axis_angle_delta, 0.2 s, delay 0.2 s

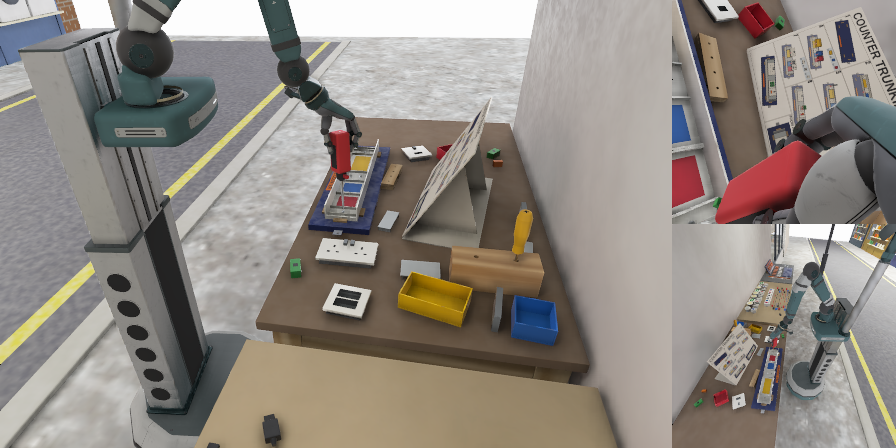R 469 120 211, 4 -13 -99, 90 44 -2, 35, tips 11 20 124, 24 68 125, 7 72 126. Base. Camera 551 -992 688, -8 84 -54, 100 7 -3

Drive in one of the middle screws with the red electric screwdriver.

position: 0.2 0.0 0.0; rotation: -0.74 -0.02 -0.67 0.2; gripper: 2.0; thumb: 0.5 4.1 -1.5; index: -0.3 -1.9 -0.6; middle: -0.1 -2.0 -0.8
base: 0.0 0.0 0.0
